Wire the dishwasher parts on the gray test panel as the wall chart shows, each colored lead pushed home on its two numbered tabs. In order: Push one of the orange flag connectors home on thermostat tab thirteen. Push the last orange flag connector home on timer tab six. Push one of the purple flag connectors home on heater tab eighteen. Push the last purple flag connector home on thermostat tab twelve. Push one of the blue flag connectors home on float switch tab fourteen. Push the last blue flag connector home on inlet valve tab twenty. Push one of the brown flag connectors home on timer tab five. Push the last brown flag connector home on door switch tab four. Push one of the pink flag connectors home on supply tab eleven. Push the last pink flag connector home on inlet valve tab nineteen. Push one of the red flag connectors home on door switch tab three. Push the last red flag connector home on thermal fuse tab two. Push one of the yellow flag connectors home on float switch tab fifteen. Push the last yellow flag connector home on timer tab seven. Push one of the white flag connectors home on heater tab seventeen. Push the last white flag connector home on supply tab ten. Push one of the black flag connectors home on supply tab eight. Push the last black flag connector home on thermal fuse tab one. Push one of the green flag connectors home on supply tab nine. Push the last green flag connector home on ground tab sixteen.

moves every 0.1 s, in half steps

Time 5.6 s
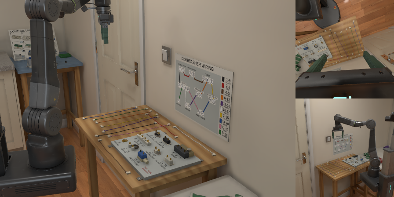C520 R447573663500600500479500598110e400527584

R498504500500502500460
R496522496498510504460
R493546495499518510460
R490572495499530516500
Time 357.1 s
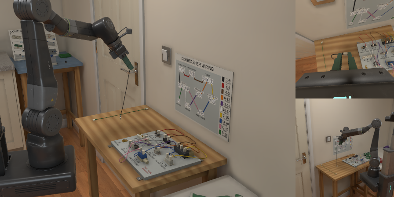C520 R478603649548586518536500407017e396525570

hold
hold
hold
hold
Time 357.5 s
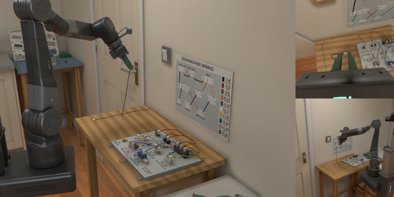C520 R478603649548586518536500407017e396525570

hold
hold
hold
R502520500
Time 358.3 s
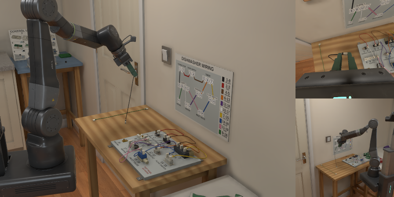C520 R485614651549585516530500405017e402526579

R592562520501532494500
R578564499501542492500
R556562473501550490500
R534556451499556490500
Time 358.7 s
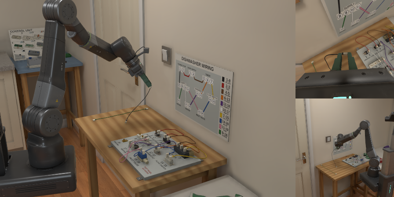C520 R502628652556583500500500400017e414532596

R516552436499560490500
R503552425497562490500
R493554418495564490500
R481558417495566490500
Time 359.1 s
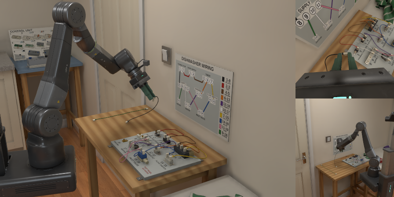C520 R503640637555579472455500411017e421536603

R467562419495566490500
R449566422493564493500
R437566429492558495500
R445566447494544497500
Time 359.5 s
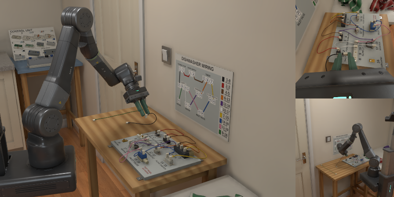C520 R495652622543574448423500437017e427542612

R461564463496530498500
R480552482500516498500
R493538493
R498520496
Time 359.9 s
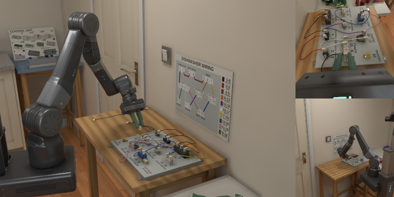C520 R489666615533572439412501453017e431547619

R498506498500500502500
hold
R500498498
hold
R500502498
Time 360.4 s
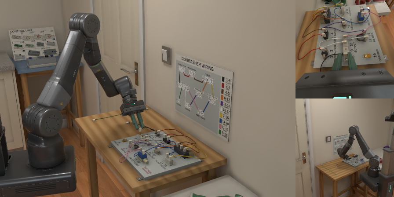C520 R488667615533572439412500453017e432548619

R500508498498500500500
R500512498
R500512500
R498512498
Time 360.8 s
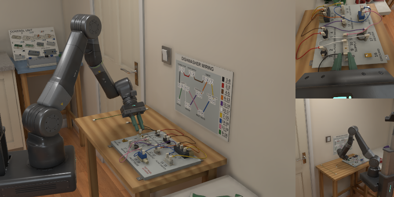C520 R489669616533572438412500453017e433550621

R498512498
R500508498
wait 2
R500502498
R500498498502500500510
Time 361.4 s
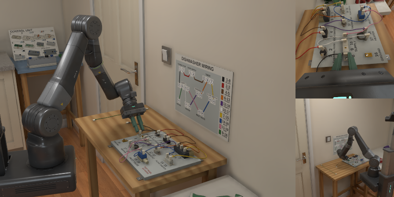C520 R488670615533571438412499453017e434550622

R500498498502500500509
hold
hold
R500498498504500502500
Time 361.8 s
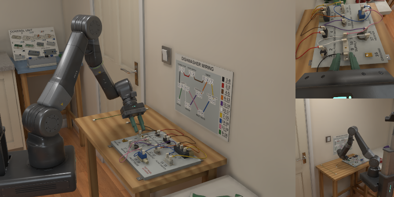C520 R489670616533571438412500453026e433550621

R500494496517500509500
R500488496534500517500
R499484494544500524500
R502484496548500526500
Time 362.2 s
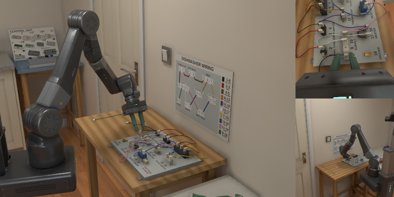C520 R489669615526583451412500453026e432543611

R508492499553500527500
R512498503555500529500
R514500503548500526500
R512500503536500519500
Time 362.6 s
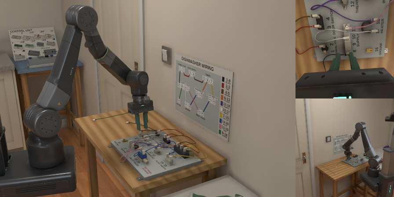C520 R491667615506599487412500453026e434538597

R504506504519500510500
R500510502
R498512500
R498512498
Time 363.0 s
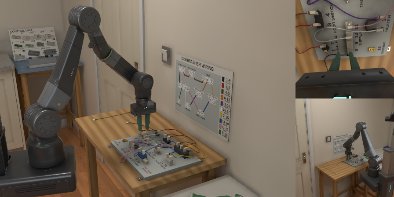C520 R492669616500600500412500453026e437539596

R498516498
R498520498
hold
hold
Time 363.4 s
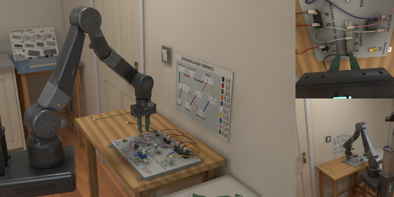C520 R492670616499600500412499453026e438540597

hold
R498492498
R496474502500502498500
R490466519493508495500
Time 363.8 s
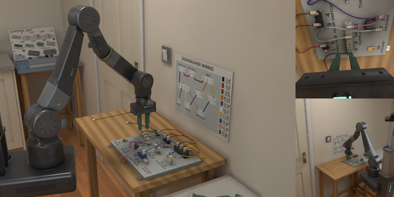C520 R492667617500600499411500454026e436539596

R483470538487516493500
R479484554481522492500
R476494566477528490500
R471498579471532491500
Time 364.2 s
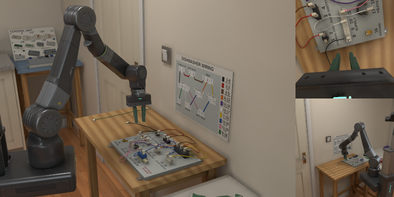C520 R487664629505598483404500471026e431539603

R466500589467536493500
R463502600463542493500
R459506608459546496500
R460514610460546500500
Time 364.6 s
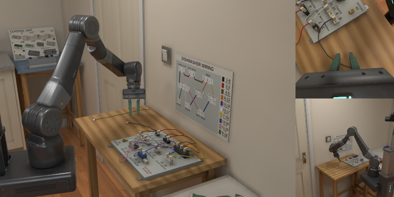C520 R479665652499589455400500502026e430551624

R461524602460544504500
R467534577468536507500
R472540551478528506500
R484538520488516503500
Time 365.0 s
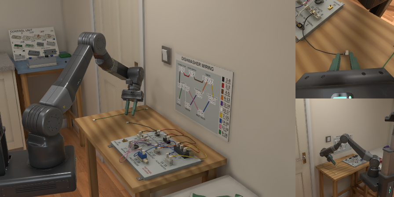C520 R472672668484577438404501527026e434572644

R492532497
R497518490
hold
hold
hold
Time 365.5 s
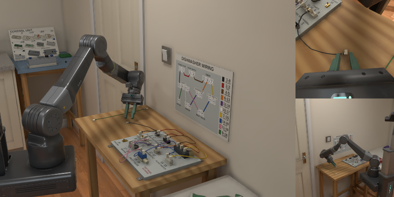C520 R472676667483577438404500527026e435575646

R497506492500502502500
R495512486500504502500
R495514484
R495510486
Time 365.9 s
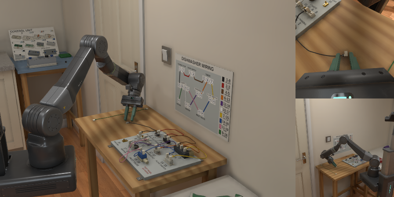C520 R471678665481576438404499529026e436575646

R497506490
R497504494
hold
hold
R500498498502500500474
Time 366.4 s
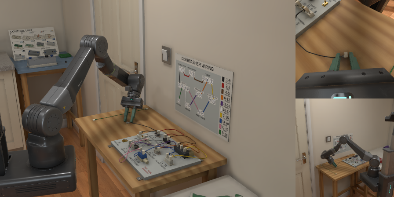C520 R471679664481576438404499529026e436575646

hold
hold
hold
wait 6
R496498498
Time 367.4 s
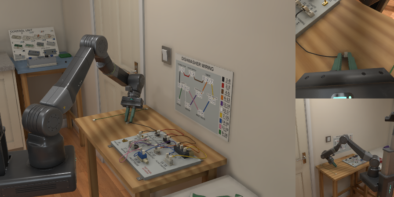C520 R471679664481577439404499529017e436575646

hold
hold
hold
R504476496
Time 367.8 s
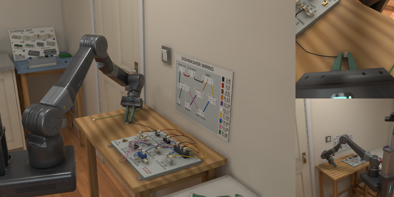C520 R471679664481577439404499529017e436575646

R509452493502500498500
R521432490512498495500
R535418485522492494500
R552406479535488491500
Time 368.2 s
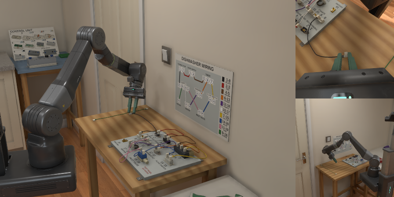C520 R476666662485582445404500526017e434564638

R562400476545484488500
R565398468545484488500
R563398462541484490500
R562402452538482495500
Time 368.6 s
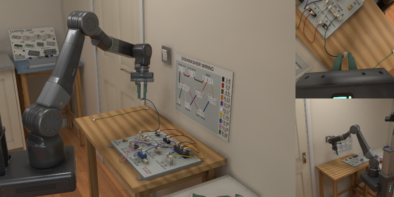C520 R492642655497597477401500513017e431546616

R559404443532482495500
R554408433524484496500
R552412427520484498500
R553418421518480498500
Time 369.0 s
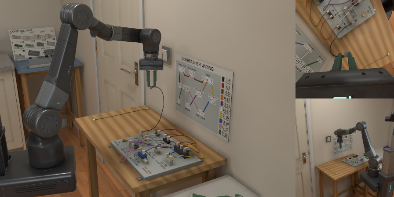C520 R504622640500600496400500500017e428536598

R557432417520478498500
R559474420526476502500
R560522430534472503500
R552568453539470505500
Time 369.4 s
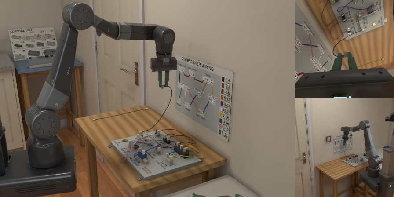C520 R517620625498598518402501480017e432535588

R538600473541472506500
R519618484543474510500
R499618488548474516500
R467606493552476519500
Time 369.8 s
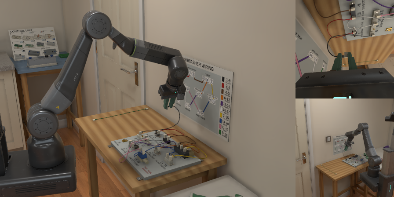C520 R520646621482586548408501462017e450543584

R442592497554480521500
R438576502546486520500
R452566502534490517500
R470552501517494511500
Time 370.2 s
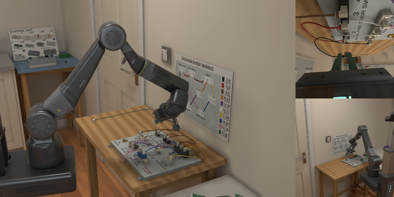C520 R510661622467566567411502454017e464553580

R488538499
R496520500
hold
hold
R498498498
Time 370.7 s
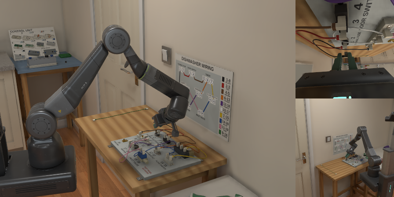C520 R508666622465564568412502453017e468556580

R498500498
R498506500
R500512500502498500500
R500514500
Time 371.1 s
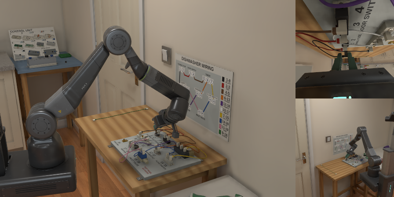C520 R508668622465564569412502453017e469557580

R498512500
R498510500
R498512500
hold
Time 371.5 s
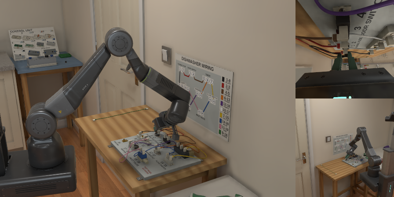C520 R508670622464563569412502453017e471559580

hold
R498502498
R498500498498500500510
R498500498498500500509
hold
